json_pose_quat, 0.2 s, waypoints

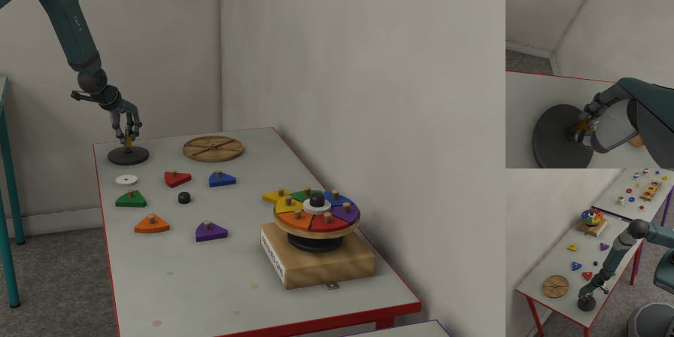R 457 401 64, 2 1 -100, 72 70 3, 14, tips 15 31 124, 23 60 125, 6 61 125. Base. Camera 470 -1396 761, 18 89 -41, 98 -19 0
{"arm": {"position": [0.457, 0.401, 0.064], "rotation": [0.008, 0.388, 0.921, 0.010], "gripper": 0.014, "thumb": [0.015, 0.031, 0.124], "index": [0.023, 0.060, 0.125], "middle": [0.006, 0.061, 0.125]}, "base": [0.000, 0.000, 0.000]}

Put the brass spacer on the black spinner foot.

{"arm": {"position": [0.457, 0.401, 0.052], "rotation": [0.008, 0.388, 0.922, 0.011], "gripper": 0.000, "thumb": [0.016, 0.041, 0.121], "index": [0.022, 0.054, 0.123], "middle": [0.006, 0.056, 0.123]}}
